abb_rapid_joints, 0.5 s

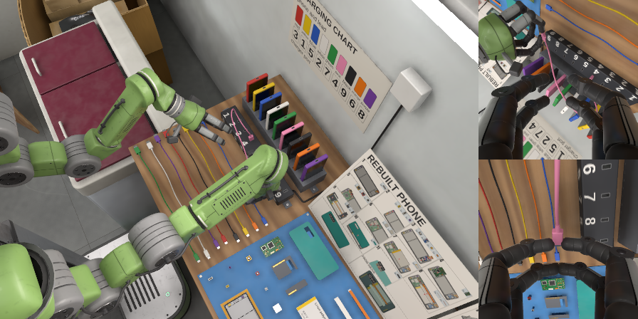R joints -6 13 77 9 48 -124 55, 588 -123 101, -2 9 -100, 99 -10 -2, 7, tips 18 -12 130, 18 12 130, -18 6 129, -18 -6 129. L joints -7 -14 61 90 63 -119 -9, 556 42 230, 53 -45 -72, -19 76 -62, 24, tips 18 20 147, 18 -20 147, -18 -20 147, -18 20 147. Torso joints 731. Base. Camera 366 -433 1172, 19 37 -91, 87 -49 -2
T_ROB_R: MoveAbsJ [-5.9,12.8,77.4,8.9,48.2,-123.5,55.4], vmax, fine, tool0;
T_ROB_R: g_MoveTo 7.2;
T_ROB_R: Set_thumb [18.1,-11.7,129.9];
T_ROB_R: Set_index [18.4,11.6,129.8];
T_ROB_R: Set_middle [-18.4,6.0,129.3];
T_ROB_R: Set_ring [-18.4,-5.8,129.3];
T_ROB_L: MoveAbsJ [-7.2,-14.2,60.9,89.8,62.8,-119.1,-9.4], vmax, fine, tool0;
T_ROB_L: g_MoveTo 23.8;
T_ROB_L: Set_thumb [18.4,20.2,146.8];
T_ROB_L: Set_index [18.4,-19.7,146.7];
T_ROB_L: Set_middle [-18.4,-19.8,147.0];
T_ROB_L: Set_ring [-18.4,19.5,146.8];
Set_torso [731.0];
Set_base [0.0,0.0,0.0];

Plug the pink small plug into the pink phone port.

T_ROB_R: MoveAbsJ [-4.1,13.7,79.8,6.2,71.2,-118.9,49.4], vmax, fine, tool0;
T_ROB_R: g_MoveTo 0.0;
T_ROB_R: Set_thumb [18.1,-6.5,127.3];
T_ROB_R: Set_index [18.4,3.1,125.4];
T_ROB_R: Set_middle [-18.4,-1.9,124.9];
T_ROB_R: Set_ring [-18.4,2.1,124.9];
T_ROB_L: MoveAbsJ [-14.6,-14.0,53.8,98.5,45.9,-109.7,-23.4], vmax, fine, tool0;
T_ROB_L: g_MoveTo 24.0;
T_ROB_L: Set_thumb [18.4,19.6,146.8];
T_ROB_L: Set_index [18.4,-20.1,147.2];
T_ROB_L: Set_middle [-18.4,-20.3,147.1];
T_ROB_L: Set_ring [-18.4,20.0,147.0];
Set_base [-0.1,0.0,0.0];
